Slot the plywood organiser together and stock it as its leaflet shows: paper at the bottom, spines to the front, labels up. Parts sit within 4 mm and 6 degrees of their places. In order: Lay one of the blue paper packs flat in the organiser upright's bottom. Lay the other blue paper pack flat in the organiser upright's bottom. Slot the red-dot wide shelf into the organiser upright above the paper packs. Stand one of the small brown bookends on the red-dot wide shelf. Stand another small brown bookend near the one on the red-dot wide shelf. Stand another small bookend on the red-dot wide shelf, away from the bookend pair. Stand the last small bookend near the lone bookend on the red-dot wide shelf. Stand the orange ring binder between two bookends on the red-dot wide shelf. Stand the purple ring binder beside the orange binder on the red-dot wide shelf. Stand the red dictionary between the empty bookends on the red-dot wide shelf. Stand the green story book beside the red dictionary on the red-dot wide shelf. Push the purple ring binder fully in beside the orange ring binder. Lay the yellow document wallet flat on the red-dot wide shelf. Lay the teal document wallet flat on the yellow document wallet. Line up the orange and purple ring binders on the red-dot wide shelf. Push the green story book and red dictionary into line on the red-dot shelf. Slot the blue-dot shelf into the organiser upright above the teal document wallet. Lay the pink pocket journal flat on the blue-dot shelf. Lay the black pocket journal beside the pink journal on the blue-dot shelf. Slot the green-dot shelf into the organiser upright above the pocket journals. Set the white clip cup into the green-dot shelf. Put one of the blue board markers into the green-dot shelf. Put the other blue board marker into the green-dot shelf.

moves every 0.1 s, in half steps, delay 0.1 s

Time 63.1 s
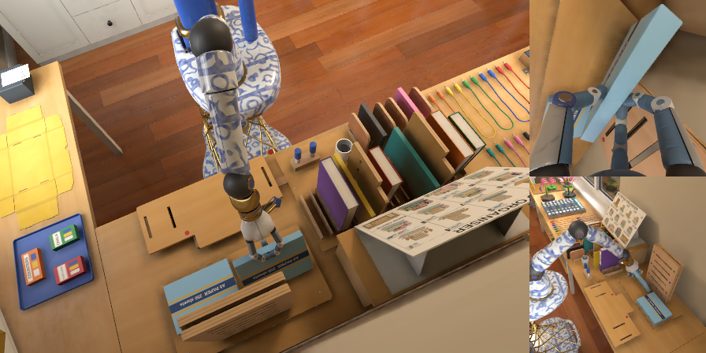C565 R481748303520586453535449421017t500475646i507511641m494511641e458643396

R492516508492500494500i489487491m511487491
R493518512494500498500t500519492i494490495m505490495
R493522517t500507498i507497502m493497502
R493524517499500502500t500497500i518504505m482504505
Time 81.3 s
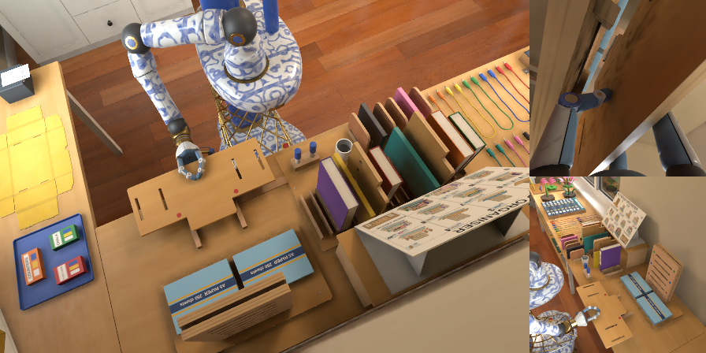C565 R421767372540487409495401512006t500483645i505506642m494506642e380705468

hold
hold
R502496501496500498500
hold
R500498500
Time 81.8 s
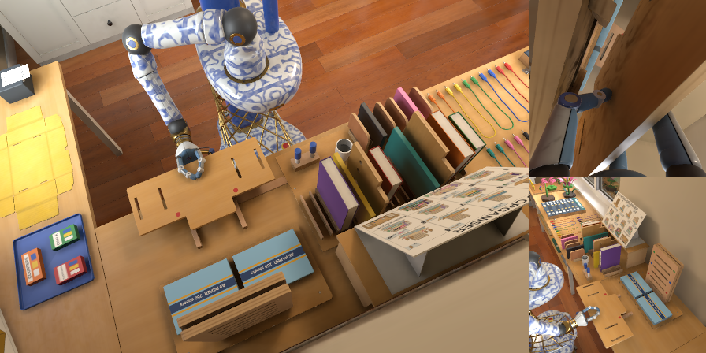C565 R421767372540485410494401514006t500483644i505506642m494506642e380706469

hold
hold
R510478480
R520460458
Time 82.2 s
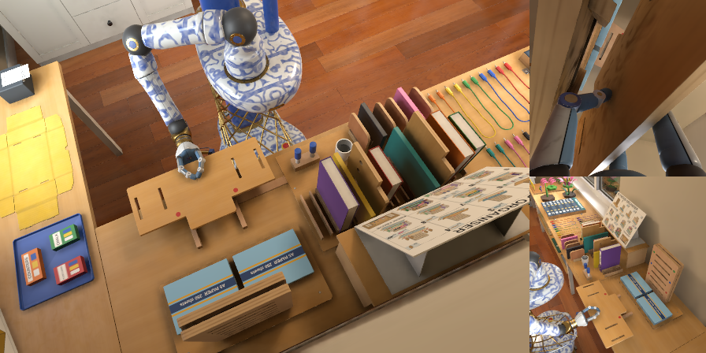C565 R421767372540484410493401514006t500483644i505506642m494506642e380707469

R530454439497500497500e500494470
R533460427e501506466
R538468420496500498500e503514456
R539476419496500498500e506522448
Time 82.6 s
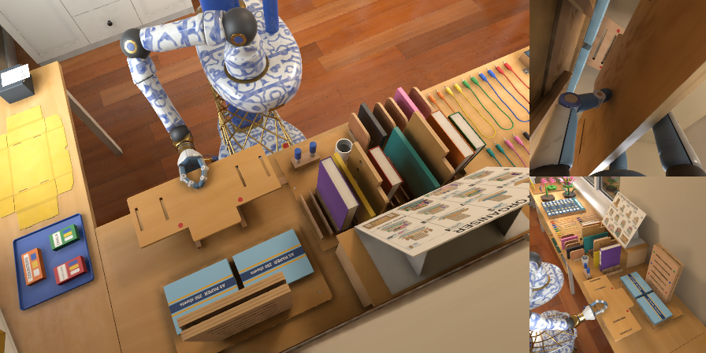C565 R428758358540483410492401515006t500483644i505506642m494506642e380705463

R539484417
R539486417496500498500
R538486414
R538488414e519528439
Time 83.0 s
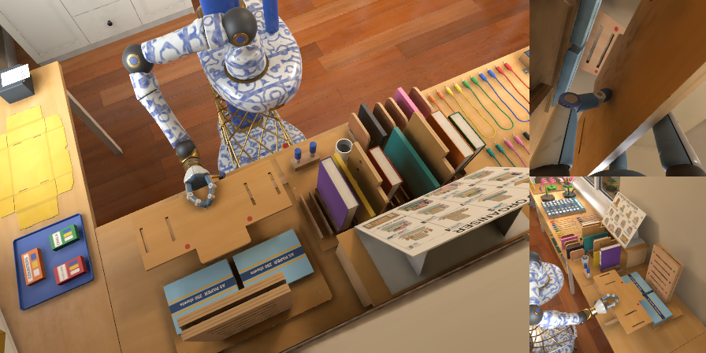C565 R436755341540481410492402517006t500483644i505506642m494506642e382709450

R536488415
R534492414499502497500
R534496414
R534500419
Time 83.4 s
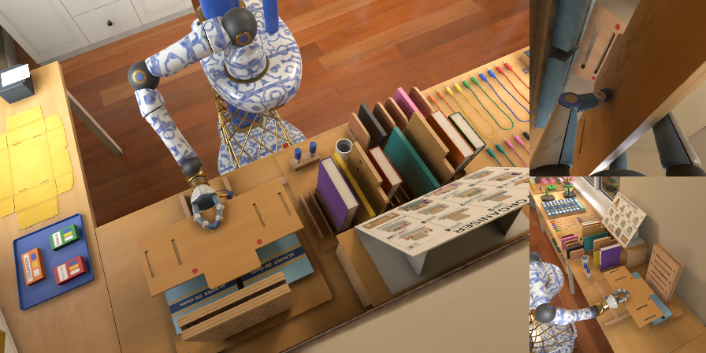C565 R444754323540481410491402517006t500483644i505506642m494506642e386714437

R528502434e531522448
R521504450498500499500e526522463
R512502472
R504500491
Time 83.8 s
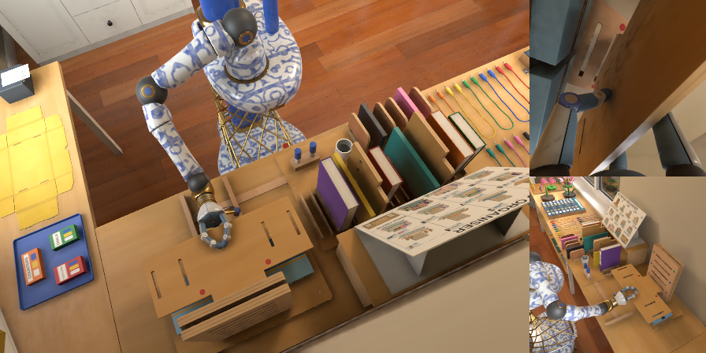C565 R449755310540480411491402517006t500483644i505506642m494506642e393718425

hold
hold
hold
hold
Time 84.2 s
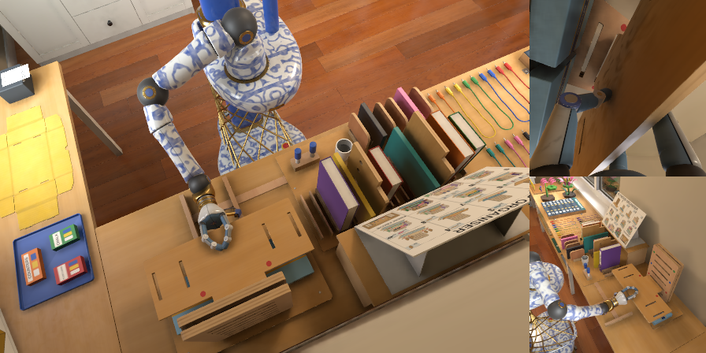C565 R449755309540481410491402517006t500483644i505506642m494506642e394719424

R500496496
R499496491
R500498489
R500498489
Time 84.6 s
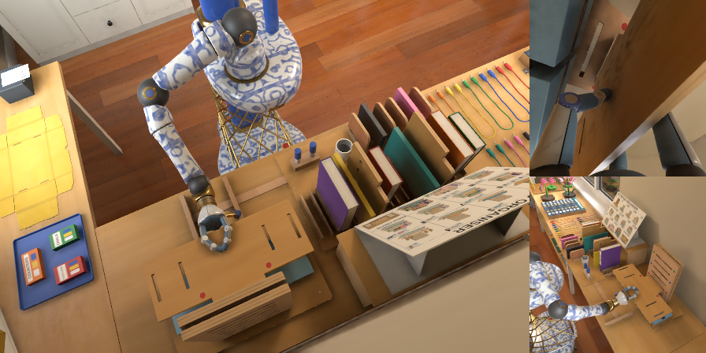C565 R449755308540481410491402517006t500483644i505506642m494506642e394719423

R502496490
R504496491
R505496489
R506498490
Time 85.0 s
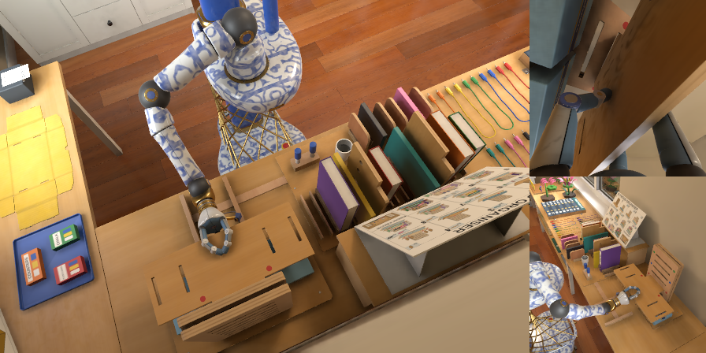C565 R450755306540481410491402517006t500483644i505506642m494506642e395719422

R506496492
R505496489498502499500
R504496486
R505496487
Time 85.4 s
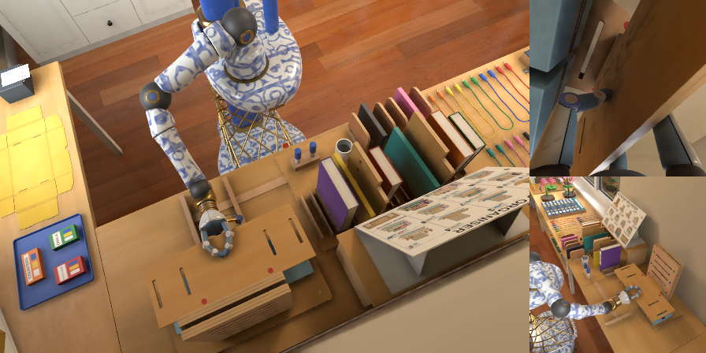C565 R450755304539481410491402517006t500483644i505506642m494506642e396719420

R507496488
R508496486
R508496486
R505496487
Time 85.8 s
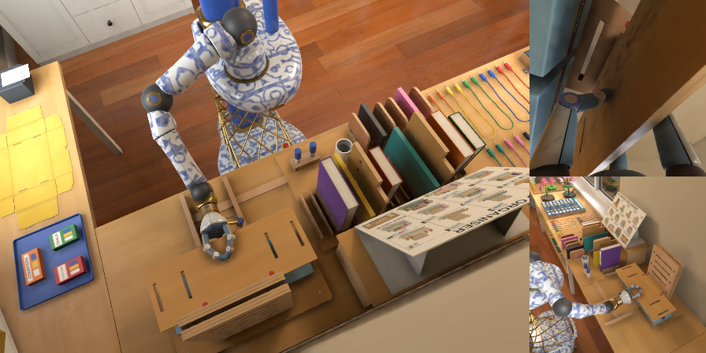C565 R451755302539481410491402517006t500483644i505506642m494506642e398720418

R505496487
R508494486
R508494486
R505496487
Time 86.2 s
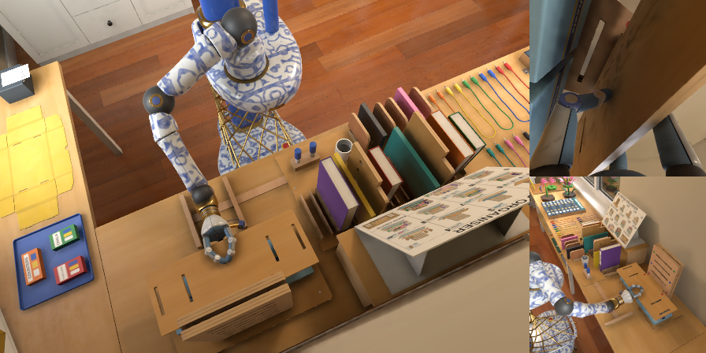C565 R452755299539481410491402517006t500483644i505506642m494506642e399720416

R505496487
R507496488
R508496486
R506496485
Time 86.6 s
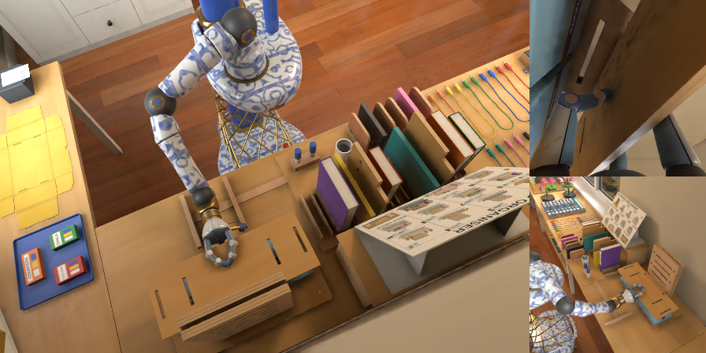C565 R453755297539481410492402517006t500483644i505506642m494506642e401720415

R505496487
R507496488
R507496488
R507496488
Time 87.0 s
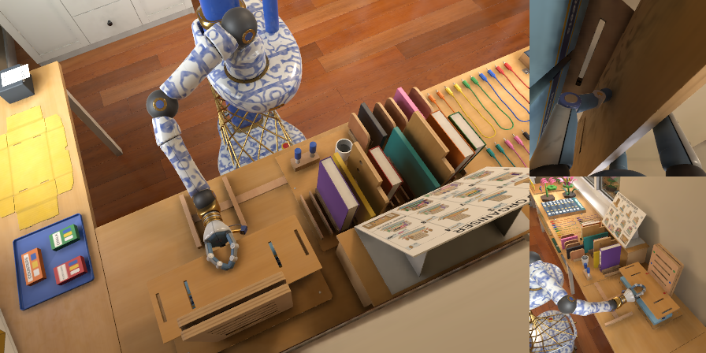C565 R454755295539481410492402517006t500483644i505506642m494506642e402720413

hold
hold
R500496500
hold
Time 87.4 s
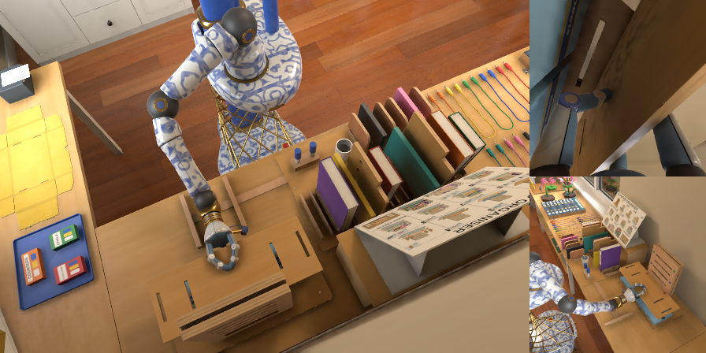C565 R455755295539481410492402517006t500483644i505506642m494506642e403720412

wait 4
R500498500
hold
hold
R500496500
R500498500500500500500t500519491i485489488m514489489
Rt500511495i494494494m506494495
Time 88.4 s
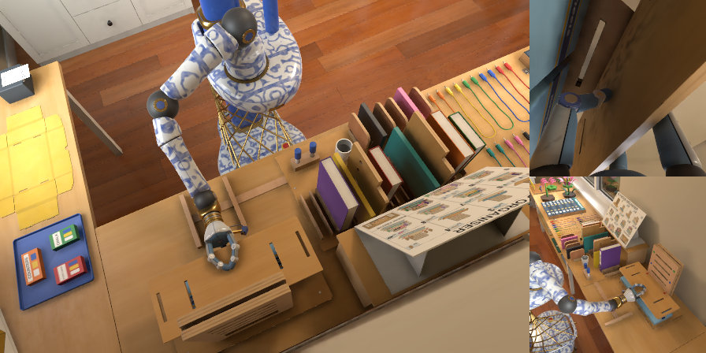C565 R455756295539481410492402517006t500483644i505506642m494506642e403720412

Rt500499500i508502502m492502502
Rt500492502i517507505m483506505
Rt500492502i519507505m482507505
Rt500493502i513506503
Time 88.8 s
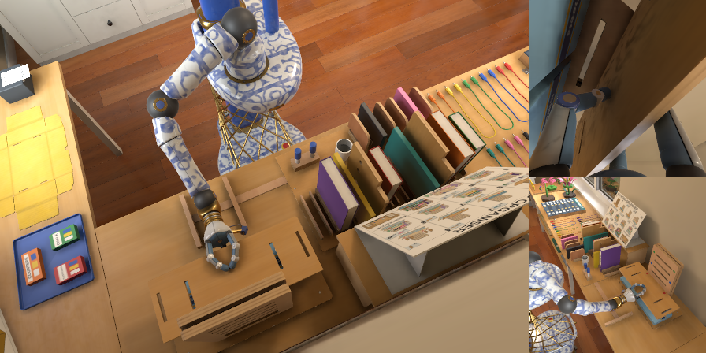C565 R455755295539481410492402517016t500479645i511508644m488508643e402720413

Rt500497501i504502501m496503501
Rt500499500
Rt500501500i499500500m501500500
hold
Rt500501500
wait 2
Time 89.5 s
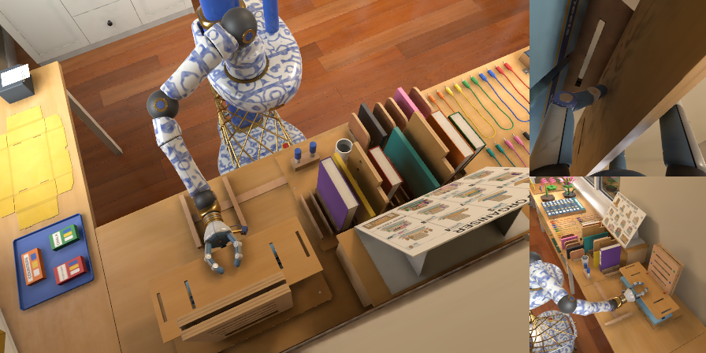C565 R455755295539481410492402517036t500474647i523513647m477513647e403720412

R488498523
R477498549
R468498567
R470496572500498500500t500501500i499499500
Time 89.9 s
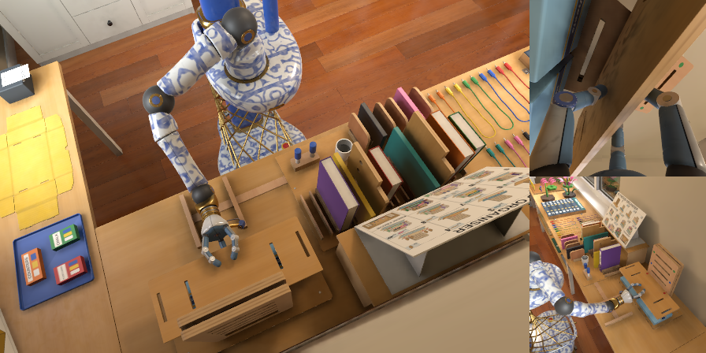C565 R451755302539481410491402517036t500474647i523513647m477513647e399719416

R479486571503496497500t500505498i495497498m505497498e458478558
R491468563509494495500t500503500i498499500m502499500
R519440543516490492500t500505499i496498499m504498499
R549420523524488490500t500506498i494497498m506497498
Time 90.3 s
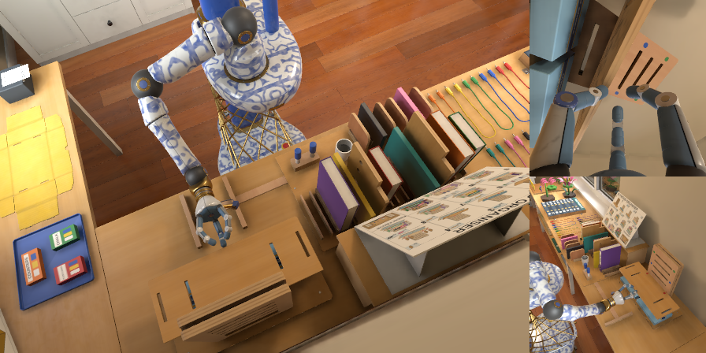C565 R448751316541484410488401512030t500477647i520511646m480512646e390714428

R572416510526486489500t500507498i492495497m508496497
R584424507528488490500t500500501i501500501m499500501
R594432509530490491500t500502500i498499500m502499500
R599440511530492491500t500496501i504503502m496502502
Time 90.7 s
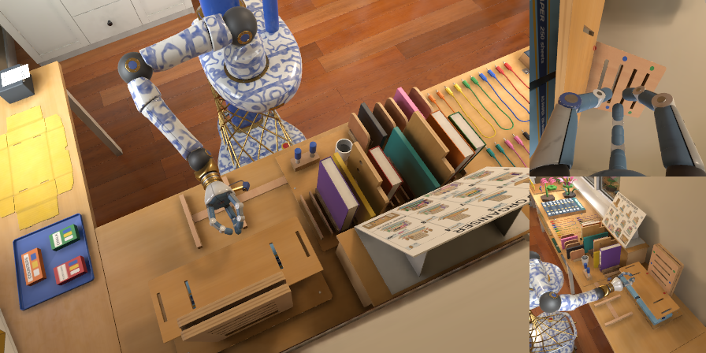C565 R463735318547499412481402491020t500481646i515509645m484509645e388696428

R602448515529494493500
R603454517531496493500t500497501
R604458522532500496500
R603460524532502496500
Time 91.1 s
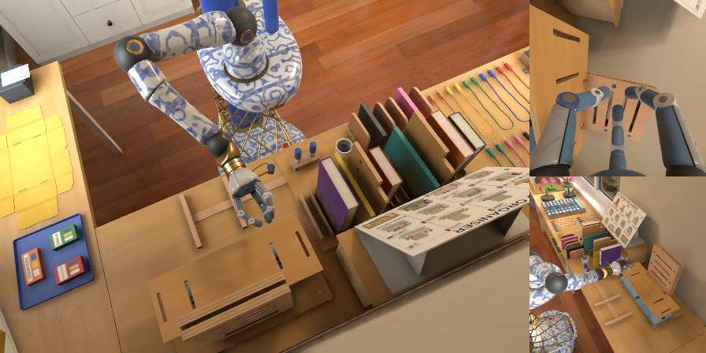C565 R484725321550515415476408469026t500478646i518511646m482510646e398673420

R603462528532504496500
R603466533532506496500
R603470539532508496500
R601472543533510499500
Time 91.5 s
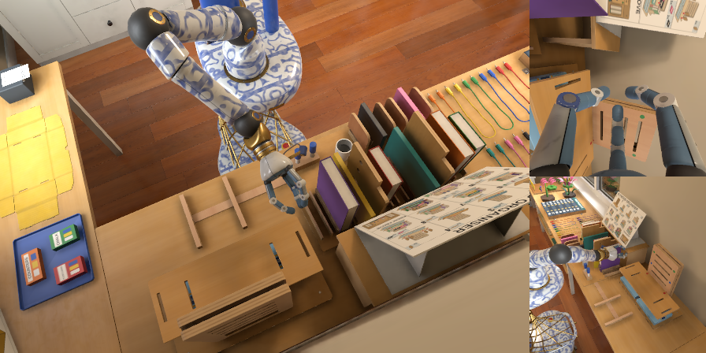C565 R506718327548533419473418450026t500478647i518511646m482511646e419649414

R599476548533510499500e623416528
R598478552533512499500e621428538
R594482555531516498500e622436549
R593482558531518498500e622446556
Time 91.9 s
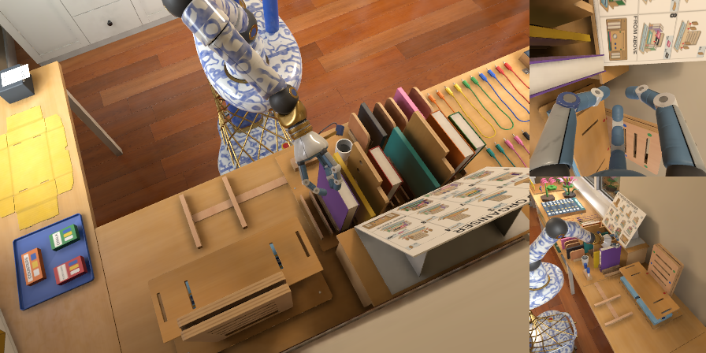C565 R524714336543549424468430436026t500478647i518511646m482511646e444631419

R593484563531520498500e609458556
R590484566530520495500e585474545
R587488571530520495500e560490523
R583492576529522497500e543504501
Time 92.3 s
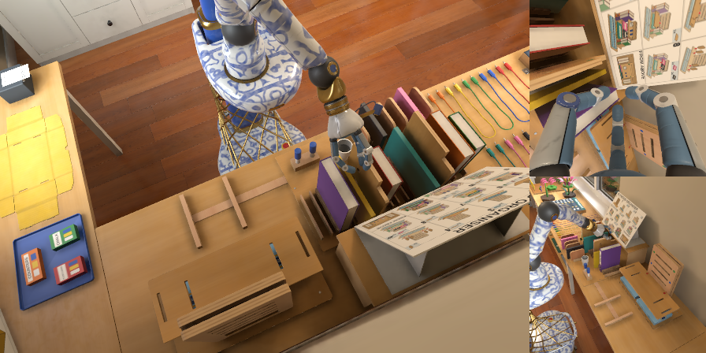C565 R545710351534565432456447428026t500478647i518511646m482511646e466622429

R580498579528522496500
R576502582528522496500
R573502585526522496500
R568506585524522495500
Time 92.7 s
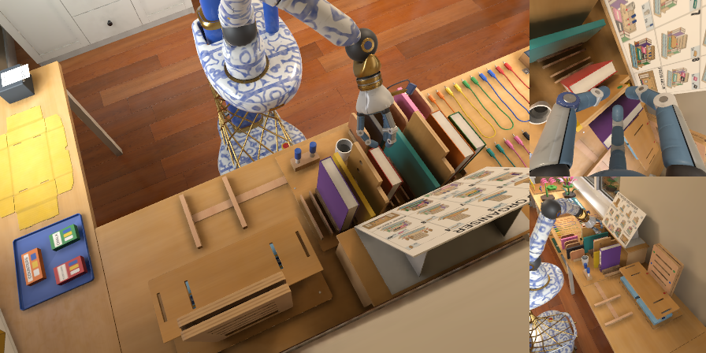C565 R561710368525577441443462427026t500478647i518511646m482511646e476624428

R566508586519520495500
R563512587519518495500
R560518590517518496500
R557522591515518495500
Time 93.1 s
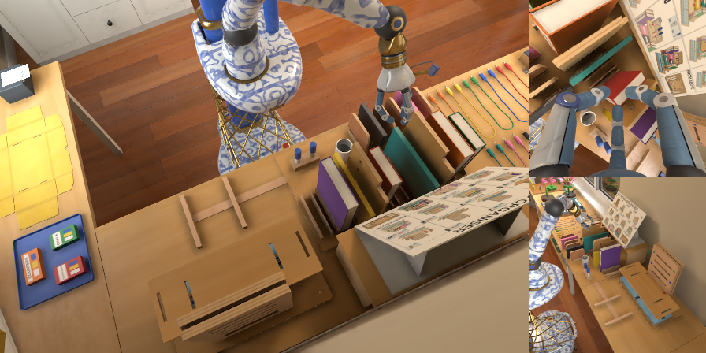C565 R575712387520584449432474431026t500478647i518511646m482511646e486628426

R555526590515516495500
R553532590512514496500
R552540589512512496500
R551544586510512496500
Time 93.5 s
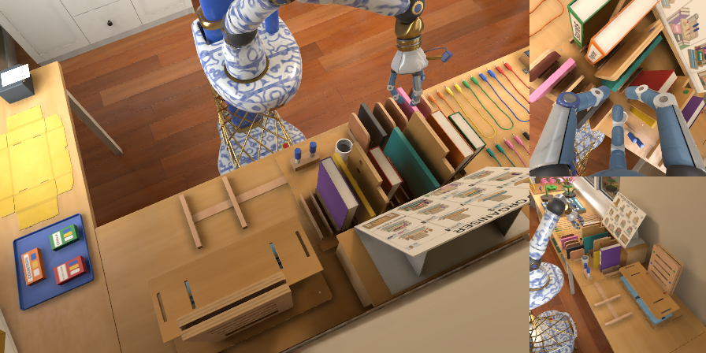C565 R587719406516588455424482438026t500478647i518511646m482511646e499633426

R548550583510512496500
R549556579510512496500
R550564573511514494500
R549568568513516495500
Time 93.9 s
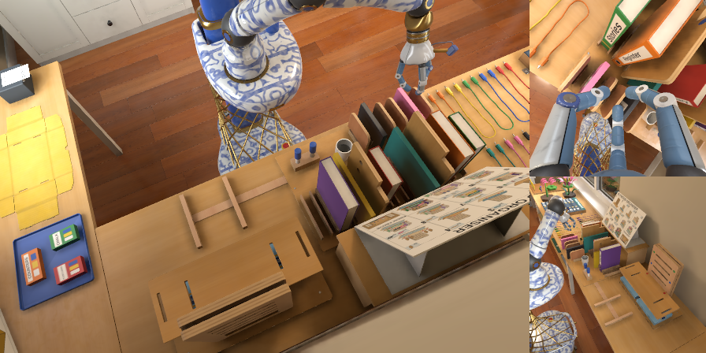C565 R597730423514590460418488445026t500478647i518511646m482511646e513641429

R550568562514518493500
R547566554514518493500
R538556540511516494500
R528540527509512495500
